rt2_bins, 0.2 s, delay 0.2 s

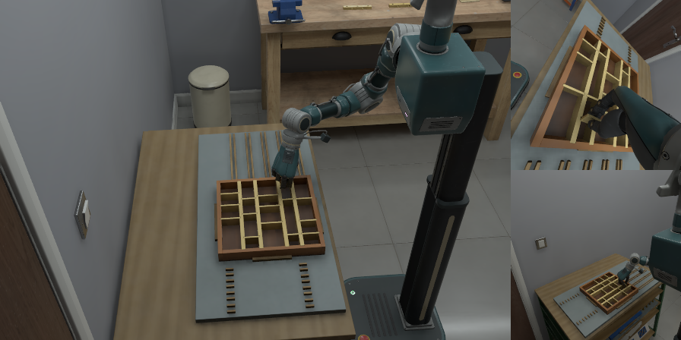R 414 -95 903, 10 -24 -97, 29 94 -20, 1, tips 15 37 125, 25 52 126, 7 55 125, -10 43 56, -22 42 51. Base. Camera 574 1251 2147, -3 -75 -66, -100 6 -2

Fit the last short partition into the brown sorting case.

0 128 127 127 141 139 143 255 128 128 128 128 128 128 128 128 128 128 128 128 128 128 128 128 128 128
